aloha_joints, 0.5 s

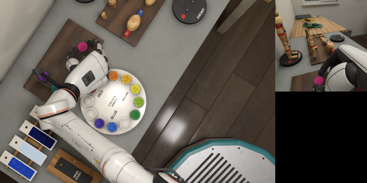R joints -11 67 62 139 -74 11, 848 -57 39, 56 -23 -79, -35 -94 3, 16, tips 21 40 176, 22 93 178, 9 61 105, -14 57 94, -30 56 85. Torso joints 523. Base. Camera 559 -19 1357, 5 -4 -100, -72 -70 0
[-0.195, 1.167, 1.078, 2.430, -1.295, 0.185, 0.12, 0.021, 0.040, 0.176, 0.022, 0.093, 0.178, 0.009, 0.061, 0.105, -0.014, 0.057, 0.094, -0.030, 0.056, 0.085, 0.523, 0.000, 0.000, 0.000]

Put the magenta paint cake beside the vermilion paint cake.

[-0.195, 1.174, 1.077, 2.422, -1.289, 0.193, 0.00, 0.022, 0.047, 0.176, 0.022, 0.084, 0.177, 0.009, 0.061, 0.103, -0.014, 0.057, 0.091, -0.029, 0.056, 0.083, 0.523, 0.000, 0.000, 0.000]
